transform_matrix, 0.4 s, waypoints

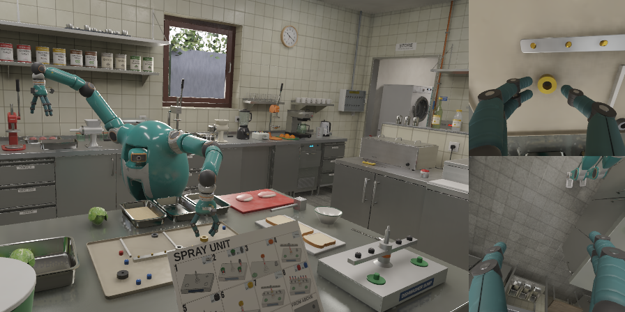R 385 -456 444, 0 0 -100, 0 100 0, 126, tips 0 -75 146, 12 74 147, -12 74 147. L 433 673 38, 0 -1 -100, 81 -59 1, 45, tips 0 31 146, 12 -30 147, -12 -30 146. Base. Camera 1611 1409 640, -87 -46 -19, -47 88 6
right matrix: -1.000 0.000 -0.003 0.385 0.000 1.000 -0.002 -0.456 0.003 -0.002 -1.000 0.444; gripper: 0.126; thumb: 0.000 -0.075 0.146; index: 0.012 0.074 0.147; middle: -0.012 0.074 0.147
left matrix: 0.592 0.806 0.000 0.433 0.806 -0.592 -0.010 0.673 -0.008 0.006 -1.000 0.038; gripper: 0.045; thumb: 0.000 0.031 0.146; index: 0.012 -0.030 0.147; middle: -0.012 -0.030 0.146
base: 0.000 0.000 0.000

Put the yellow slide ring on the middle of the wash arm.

left matrix: 0.594 0.805 -0.001 0.433 0.804 -0.594 -0.008 0.672 -0.007 0.004 -1.000 0.021; index: 0.012 -0.031 0.147
